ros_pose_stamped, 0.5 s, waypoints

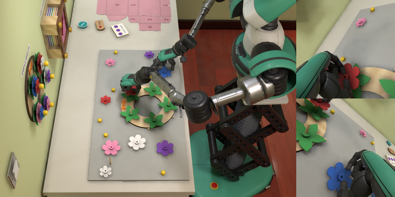R 385 -211 25, 1 0 -100, 99 -11 1, 16, tips 17 25 106, 17 68 108, 6 44 74, -10 40 66, -21 39 60. L 549 -43 58, 0 0 -100, -85 52 0, 5, tips 17 -32 106, 18 -60 108, 6 -44 68, -10 -41 60, -22 -40 54. Base. Camera 521 1194 1491, -3 -64 -77, -100 1 2
right_pose: {position: {x: 0.3847, y: -0.2114, z: 0.0253}, orientation: {x: 0.745, y: 0.667, z: 0.003, w: 0.003}}
right_gripper: {position: 0.0157}
right_thumb: {thumb_x: 0.0169, thumb_y: 0.0254, thumb_z: 0.1065}
right_index: {index_x: 0.0171, index_y: 0.0685, index_z: 0.1083}
right_middle: {middle_x: 0.0062, middle_y: 0.0435, middle_z: 0.0740}
right_ring: {ring_x: -0.0100, ring_y: 0.0399, ring_z: 0.0658}
right_little: {little_x: -0.0210, little_y: 0.0392, little_z: 0.0595}
left_pose: {position: {x: 0.5494, y: -0.0431, z: 0.0583}, orientation: {x: -0.489, y: 0.872, z: 0.002, w: 0.000}}
left_gripper: {position: 0.0046}
left_thumb: {thumb_x: 0.0173, thumb_y: -0.0319, thumb_z: 0.1062}
left_index: {index_x: 0.0182, index_y: -0.0595, index_z: 0.1077}
left_middle: {middle_x: 0.0064, middle_y: -0.0436, middle_z: 0.0677}
left_ring: {ring_x: -0.0097, ring_y: -0.0414, ring_z: 0.0598}
left_little: {little_x: -0.0216, little_y: -0.0397, little_z: 0.0544}
base: {forward: 0.0000, left: 0.0000, turn_left: 0.000}

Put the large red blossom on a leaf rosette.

right_thumb: {thumb_x: 0.0175, thumb_y: 0.0255, thumb_z: 0.1061}
right_index: {index_x: 0.0171, index_y: 0.0685, index_z: 0.1082}
right_middle: {middle_x: 0.0062, middle_y: 0.0436, middle_z: 0.0742}
right_ring: {ring_x: -0.0100, ring_y: 0.0403, ring_z: 0.0655}
right_little: {little_x: -0.0211, little_y: 0.0392, little_z: 0.0593}
left_pose: {position: {x: 0.5498, y: -0.0427, z: 0.0411}, orientation: {x: -0.475, y: 0.880, z: -0.002, w: 0.000}}
left_gripper: {position: 0.0033}
left_thumb: {thumb_x: 0.0163, thumb_y: -0.0320, thumb_z: 0.1062}
left_index: {index_x: 0.0192, index_y: -0.0576, index_z: 0.1067}
left_middle: {middle_x: 0.0063, middle_y: -0.0436, middle_z: 0.0685}
left_ring: {ring_x: -0.0097, ring_y: -0.0416, ring_z: 0.0604}
left_little: {little_x: -0.0206, little_y: -0.0397, little_z: 0.0554}
base: {forward: 0.0000, left: -0.0001, turn_left: 0.000}
